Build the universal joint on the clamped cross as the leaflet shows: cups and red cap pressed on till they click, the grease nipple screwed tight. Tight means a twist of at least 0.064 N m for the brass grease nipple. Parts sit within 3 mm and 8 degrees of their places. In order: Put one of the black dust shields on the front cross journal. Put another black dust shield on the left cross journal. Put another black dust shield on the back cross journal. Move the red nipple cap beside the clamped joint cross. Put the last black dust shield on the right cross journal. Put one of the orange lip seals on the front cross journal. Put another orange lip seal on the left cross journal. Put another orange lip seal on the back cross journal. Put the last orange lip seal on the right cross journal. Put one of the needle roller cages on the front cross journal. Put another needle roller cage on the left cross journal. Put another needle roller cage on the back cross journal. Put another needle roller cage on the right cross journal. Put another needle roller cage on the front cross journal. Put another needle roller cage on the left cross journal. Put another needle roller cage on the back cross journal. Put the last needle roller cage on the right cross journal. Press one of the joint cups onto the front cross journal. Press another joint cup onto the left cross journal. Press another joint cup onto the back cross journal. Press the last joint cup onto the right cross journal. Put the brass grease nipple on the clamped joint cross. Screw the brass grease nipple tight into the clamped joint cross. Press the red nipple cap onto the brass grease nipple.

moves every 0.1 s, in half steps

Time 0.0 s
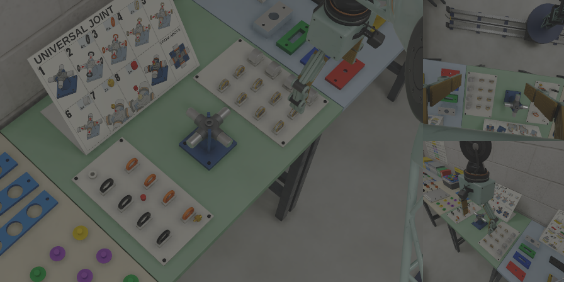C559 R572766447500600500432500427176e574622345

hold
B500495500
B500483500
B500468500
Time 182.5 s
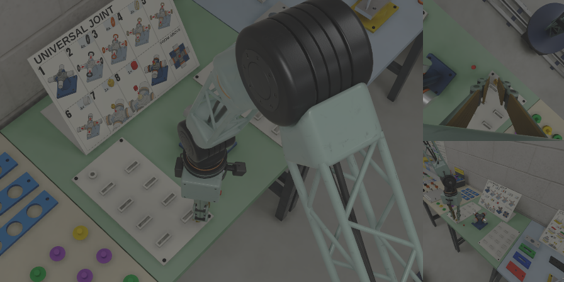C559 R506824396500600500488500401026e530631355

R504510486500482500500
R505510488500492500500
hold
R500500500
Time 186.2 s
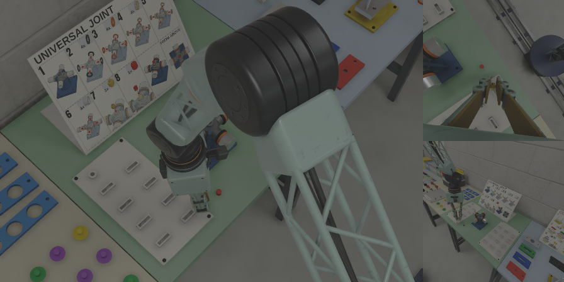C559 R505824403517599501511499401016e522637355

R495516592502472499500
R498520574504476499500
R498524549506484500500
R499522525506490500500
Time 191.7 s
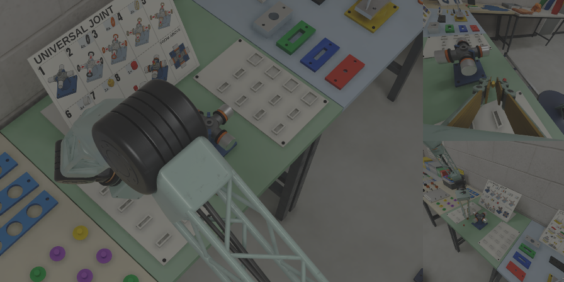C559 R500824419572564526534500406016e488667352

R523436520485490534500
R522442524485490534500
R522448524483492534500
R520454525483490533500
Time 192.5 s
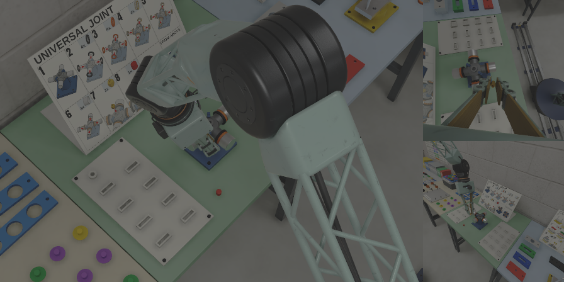C559 R509802429530594517549500413016e525632352

R514474531480488531500
R514480531480490531500
R512482532478490532500
R510486532478490532500
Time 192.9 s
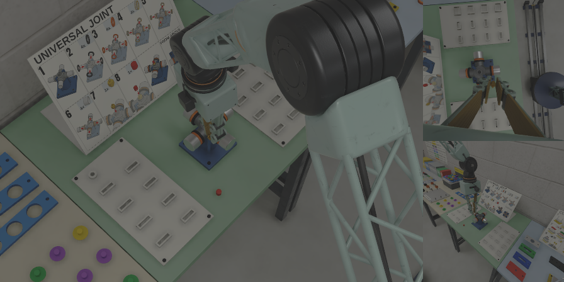C559 R512797435509599505556499417016e540629357

R508492533478488532500
R506496532478488532500
R504500532477488532500
R502506533476490531500
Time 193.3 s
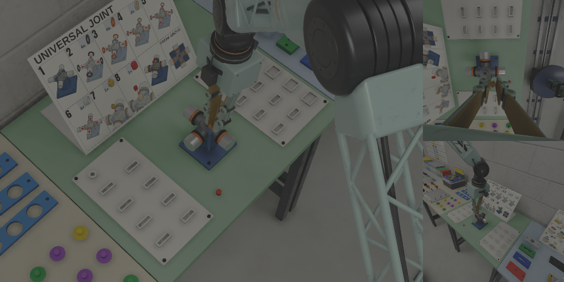C559 R513795442489599490563499423016e552634367

R502510533476490531500
R499514532476490531500
R499518530476488531500
R496524526475490529500
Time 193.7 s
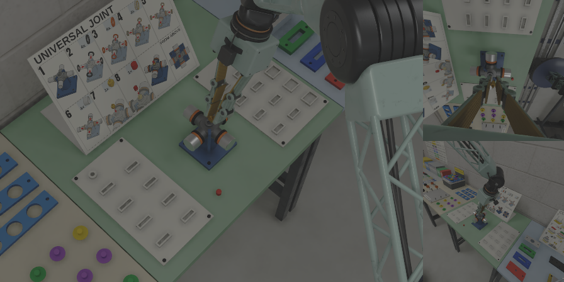C559 R514797449472592472570500428016e560648381

R497526524477490526500
R497526516481494520500
R498520507486496515500
R498512501
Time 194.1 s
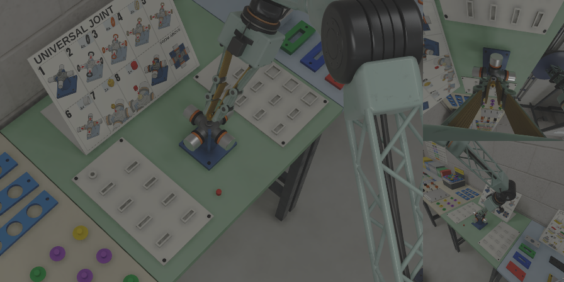C559 R513802453462583459573500432016e564665392

hold
hold
hold
R498506501
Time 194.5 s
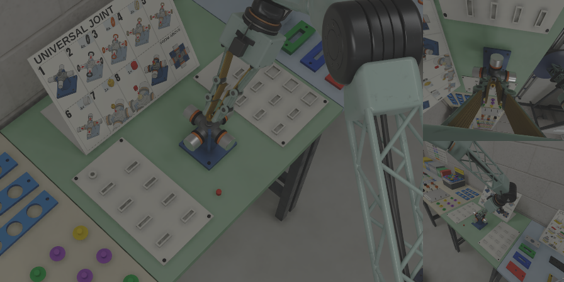C559 R513802453461582458573501432016e564666392

R498510501
R498512501
R500508500
R500504500
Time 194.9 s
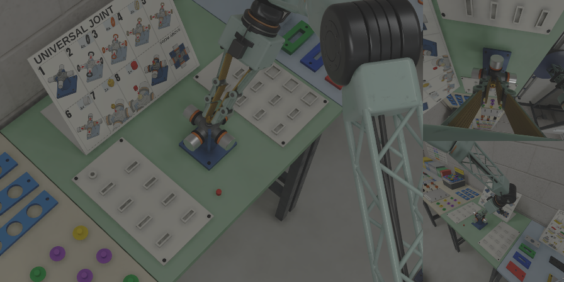C559 R513804453461582458574500432016e564667393

R500504500
hold
hold
R500502500497500499516
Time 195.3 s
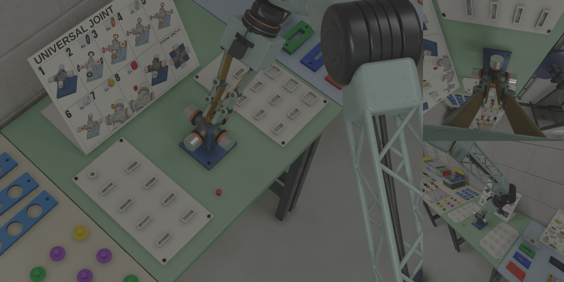C559 R513804453461582458574501432016e564667393

hold
R500502500500500500500
hold
R498502501
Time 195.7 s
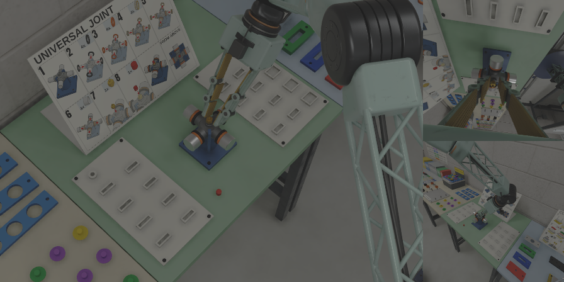C559 R513804453461582458574500432031e564667393

hold
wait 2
R500490500501500497500
R499480498503500497500
R497470497512500490500
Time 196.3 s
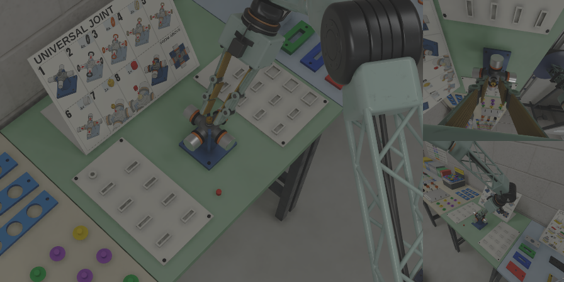C559 R513802453462583459573500432032e564665392

R496472495518500484500
R493474492523500478500
R495480491524500476500
R491484492524500476500
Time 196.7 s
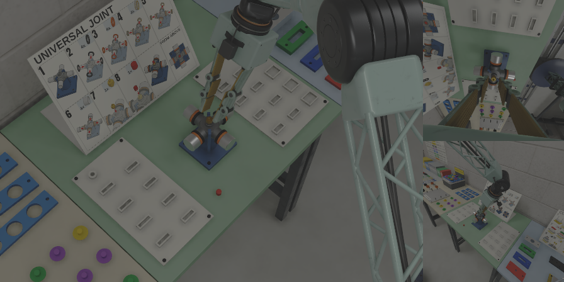C559 R512798451472592471573501432032e558651382

R494486494524498476500
R494490494525498473500
R493494492525500473500
R493500492524500476500
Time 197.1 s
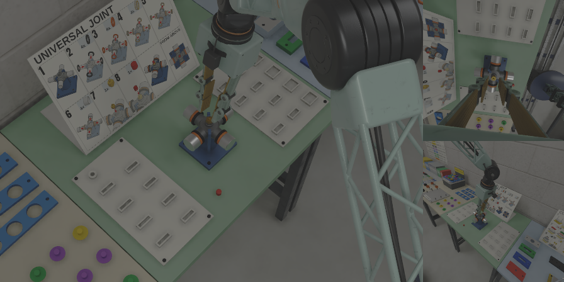C559 R510796450488598487573500432032e551640372

R494506495523500478500
R497512497517500482500
R497512497511500488500
hold
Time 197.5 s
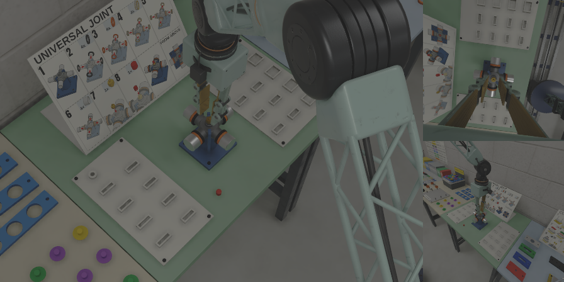C559 R510797449499600499573500432032e545636366

R498504501
R500500500501498497500
hold
R500500500
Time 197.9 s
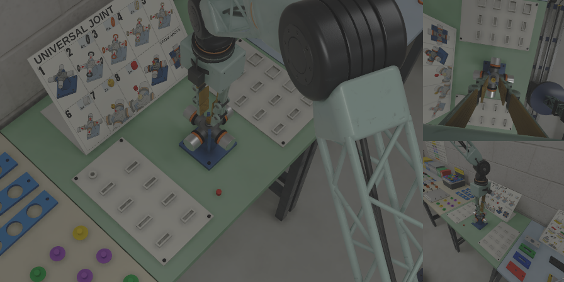C559 R509798449500600500574500433032e544636366

R501500502500496500497
R501502502500470500500
R502500499500440500500
R500500500500424500500
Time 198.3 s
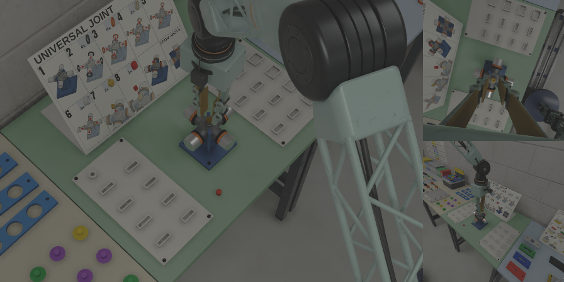C559 R510798449500600500587500450029e544636366

R500500500500428500500
R500510500500454500500
R500520500500482500500
R500526500
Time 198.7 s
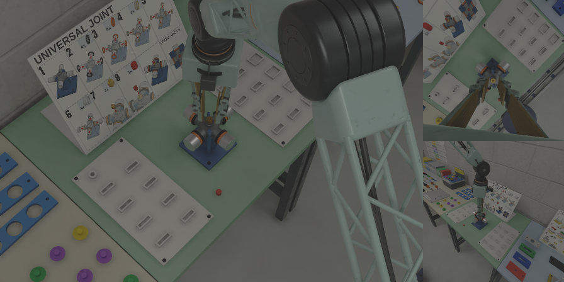C559 R510800449500600500599500483029e543637367

R500522500
R502514499
R500508500500500500483
R500504500
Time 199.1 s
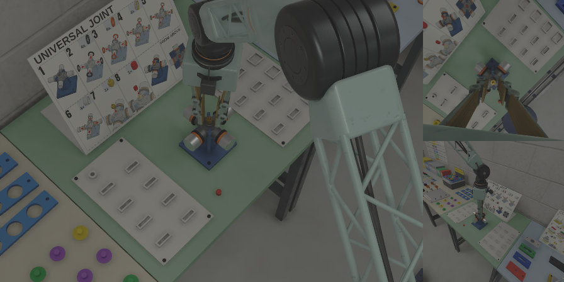C559 R510803449500600500599500483027e543639368

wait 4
R500502500
hold
R500504500
hold
hold
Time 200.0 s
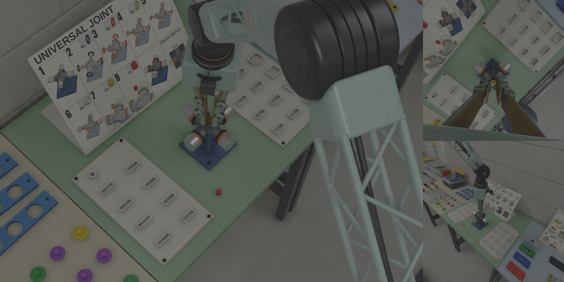C559 R510803449500600500599500483014e543639368

R500502500500518500500
R500502500500538500500
R500502500500560500500
R500502500500576500500
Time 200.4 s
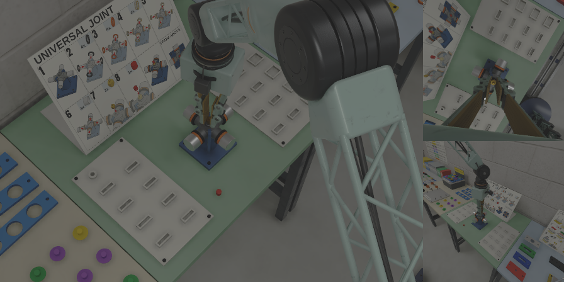C559 R510804449500600500588500453014e543639368

R500502500500584500500
R500502500500586500500
R500502500500586500500
R500502500500586500500
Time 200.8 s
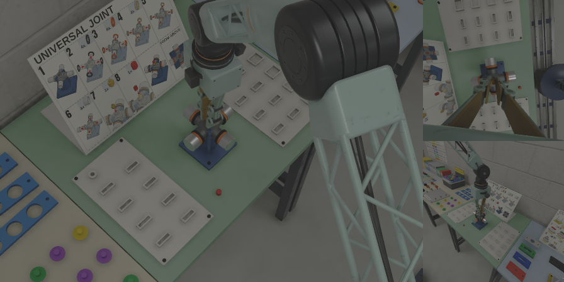C559 R510804449500600500544500410014e543639368

R500502500500584500500
R498502501500584500500
R498502501500584500500
R498502501500584500500
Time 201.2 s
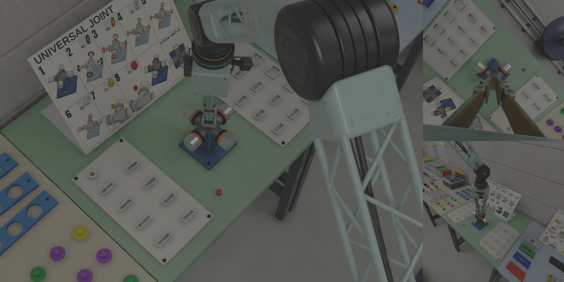C559 R510804449500600500483500401014e543639368

R498502501501584502500
R498502501501584502500
R500502500500586500500
R500502500500586500500
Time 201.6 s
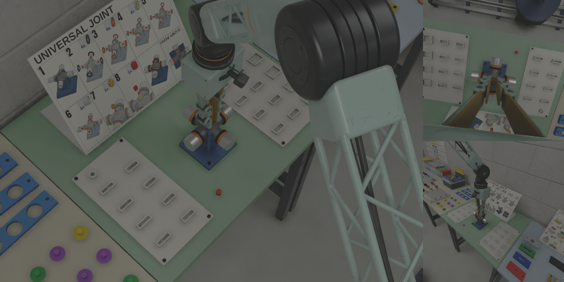C559 R510804449500600500429500430014e543639368

R500502500500584500500
R500502500500584500500
R500502500500584500500
R501502502500584500500
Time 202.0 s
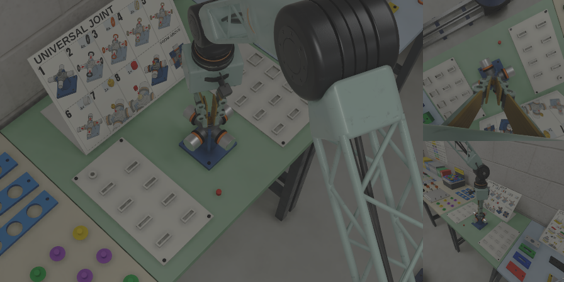C559 R510804449500600500401500484014e543639368

R501502502500584500500
R501500502500586500500
R500500500501586502500
R500500500501584502500
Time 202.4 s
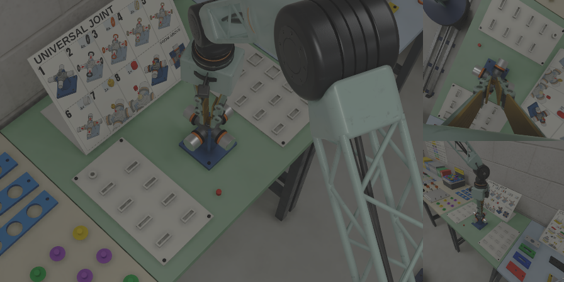C559 R509804449500600500411500545014e543639368

R500500500500584500500
R501500502500586500500
R501500502500584500500
R500500500500584500500
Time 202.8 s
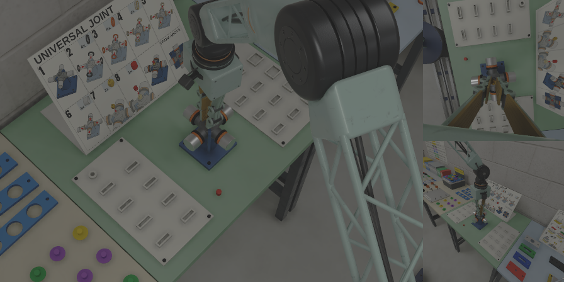C559 R509804449500600500453500588014e543639368

R500500500500584500500
R500500500500586500500
R500500500500584500500
R500500500500584500500
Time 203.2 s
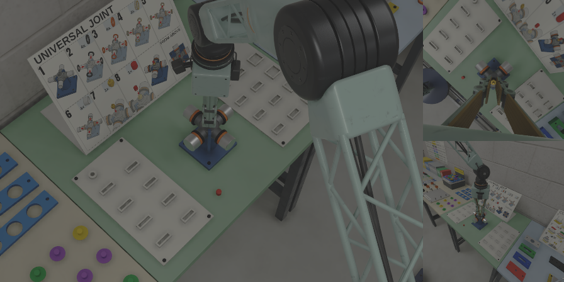C559 R509804449500600500514500599014e543640368

R500500500500584500500
R500500500500584500500
R500500500500586500500
R500500500500576500500
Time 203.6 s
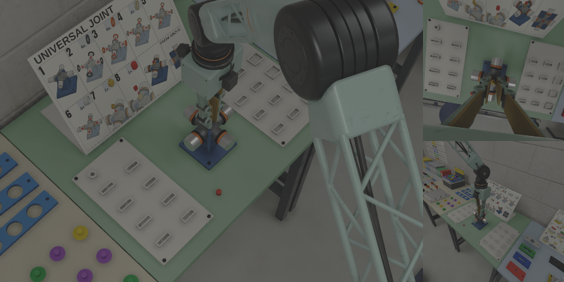C559 R509804449500600500569500573014e543640369

R500500500500552500500
R500500500500530500500
hold
hold
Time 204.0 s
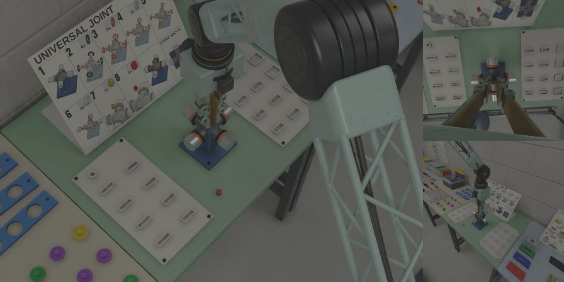C559 R509804449500600500582500558014e543640369

hold
R500500500500500500510
hold
hold
hold
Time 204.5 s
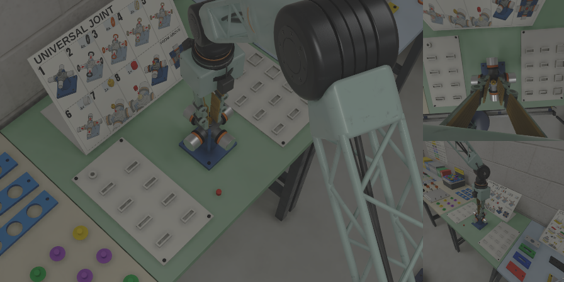C559 R509804449500600500582500558025e543640369

hold
hold
R500500500500492500500
R500500500500476500500
R500498500500454500500
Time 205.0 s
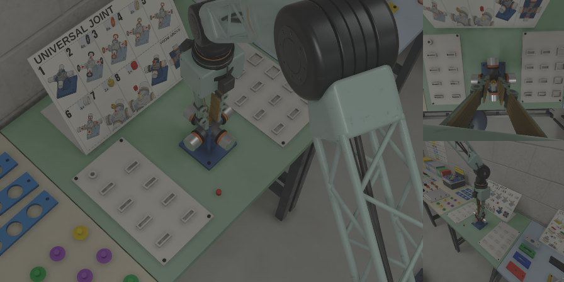C559 R509804449500600500577500564025e543640369

R500498500500434500500
R500500500500422500500
R500502500500418500500
R500500500500418500500
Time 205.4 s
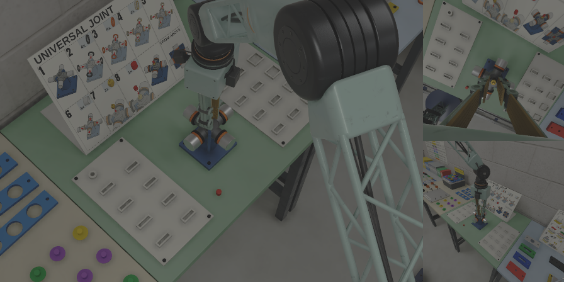C559 R509804449500600500534500594025e543640368

R500500500500418500500
R500500500500418500500
R500500500500418500500
R500500500500418500500
